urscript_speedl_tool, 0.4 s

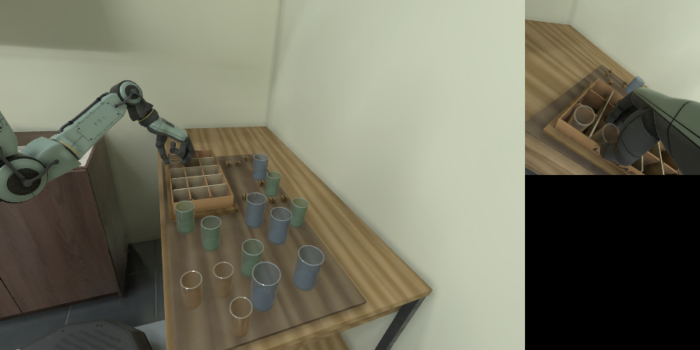R -269 443 821, 0 100 0, 94 0 34, 36, tips 19 27 149, 31 82 150, 8 83 150, -13 52 68. Base. Camera 1331, 5 50 86, 99 -10 0

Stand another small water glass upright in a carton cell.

speedl(in_tool([0.000, 0.001, -0.008, 0.00, 0.00, 0.05]), a=5)
rq_move(160)
set_thumb([0.000, -0.012, 0.000])
set_index([0.001, 0.014, 0.000])
set_middle([0.000, 0.013, 0.000])
set_ring([0.000, 0.000, 0.000])
set_base([0.000, 0.000, 0.000])
